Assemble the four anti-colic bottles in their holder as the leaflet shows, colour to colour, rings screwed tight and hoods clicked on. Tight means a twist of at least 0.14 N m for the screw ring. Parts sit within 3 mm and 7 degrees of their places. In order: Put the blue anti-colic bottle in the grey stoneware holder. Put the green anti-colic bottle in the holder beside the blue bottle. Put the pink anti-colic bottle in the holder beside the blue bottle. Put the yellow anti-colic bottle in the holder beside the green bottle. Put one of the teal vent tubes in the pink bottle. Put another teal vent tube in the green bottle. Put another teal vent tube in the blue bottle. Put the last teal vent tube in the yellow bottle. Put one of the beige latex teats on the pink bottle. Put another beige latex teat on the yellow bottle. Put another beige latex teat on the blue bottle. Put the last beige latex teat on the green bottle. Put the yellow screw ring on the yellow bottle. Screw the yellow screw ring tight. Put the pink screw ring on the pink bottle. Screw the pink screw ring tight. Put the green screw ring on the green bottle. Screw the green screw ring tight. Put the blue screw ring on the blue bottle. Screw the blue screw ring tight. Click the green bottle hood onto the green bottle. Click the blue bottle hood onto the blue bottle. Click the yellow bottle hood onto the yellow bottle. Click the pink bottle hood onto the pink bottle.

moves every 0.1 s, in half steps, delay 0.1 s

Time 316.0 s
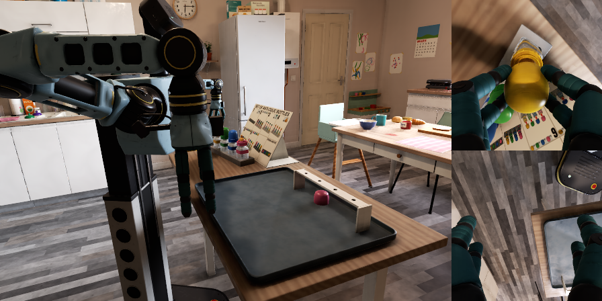C517 R486551360500600500484500599112t519434631i519566631m481566631r481434631e410496368 L486580652500600500547500588031t519523630i519476630m481476631r481524631e431519599

Li501530487m501531486r501470487
Li501530487m501531486r501470487
Li501530487m501531486r501470487
Li501530487m501531486r501470487
Li501530487m501531486r501470487
Li501530487m501531486r501470487
L499510498i501530487m501531486r501470487
L497528499i501530487m501531486r501470487
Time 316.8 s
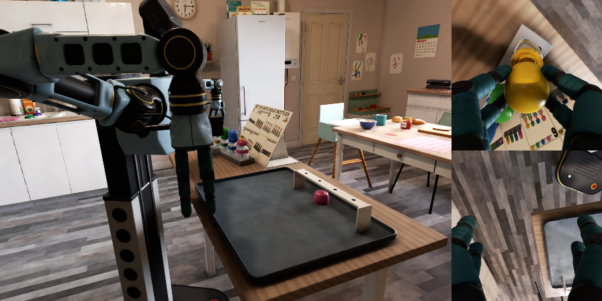C517 R486551360500600500484500599112t519434631i519566631m481566631r481434631e410496368 L486580652500600500547500588031t519523630i519476630m481476631r481524631e431519599

L498544501i501530487m501531486r501470487e501520502
L498550501i501530487m501531486r501470487
L498548501i501530487m501531486r501470487
L499540498i501530487m501531486r501470487
